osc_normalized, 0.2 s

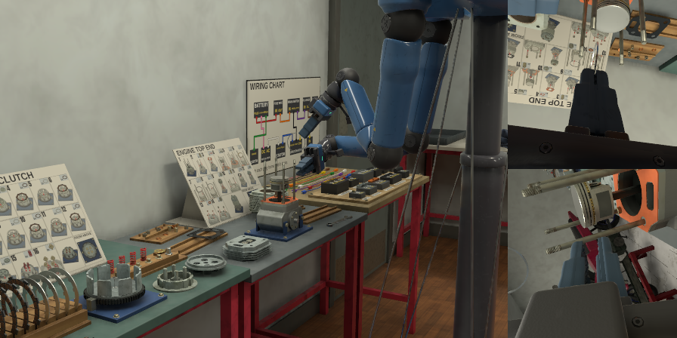R 477 -58 981, 15 95 -28, -4 -28 -96, 13. L 441 3 1115, 62 7 -78, -4 100 6, 1. Base. Camera -329 1968 1349, 43 -89 -17, -90 -44 0

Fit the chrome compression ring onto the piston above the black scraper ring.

[0.039, 0.091, 0.054, 0.235, -0.058, -0.136, 0.72, 0.033, 0.064, -0.011, 0.316, -0.164, -0.164, 1.00, 0.000, 0.000, 0.000]
